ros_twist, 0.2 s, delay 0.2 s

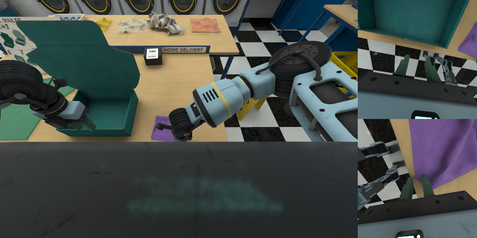R 317 -8 14, 1 0 -100, 100 -2 1, 23. L 325 341 170, 0 1 -100, -2 -100 -1, 41. Base. Head 0 60. Camera 131 0 561, 50 0 -87, 0 -100 0

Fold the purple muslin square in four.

right_twist: {linear: {x: 0.001, y: 0.000, z: -0.004}, angular: {x: 0.00, y: 0.00, z: 0.00}}
right_gripper: {position: 0.019}
left_twist: {linear: {x: 0.000, y: 0.000, z: 0.000}, angular: {x: 0.00, y: 0.00, z: 0.00}}
left_gripper: {position: 0.041}
cmd_vel: {linear: {x: 0.000, y: 0.000}, angular: {z: 0.00}}
head: {pan: 0.00, tilt: 0.00}
